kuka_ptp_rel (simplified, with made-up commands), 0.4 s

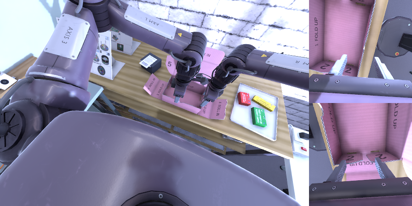R joints 104 26 -117 95 -67 10 68, 496 -114 84, 2 1 -100, 100 0 2, 70. L joints 107 19 -111 105 -69 10 92, 436 31 117, 4 -3 -100, -99 -11 -3, 65. Torso joints 759. Base. Head 24 62. Camera 110 25 600, 42 19 -89, 41 -91 0

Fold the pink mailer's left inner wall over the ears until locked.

R: PTP_REL {A1 -0.05, A2 0.05, A3 -0.04, A4 -0.02, A5 0.07, A6 -0.03, A7 -0.06}
R: GRIP(72.0)
L: PTP_REL {A1 -0.21, A2 21.19, A3 -0.97, A4 11.72, A5 2.69, A6 -12.04, A7 14.52}
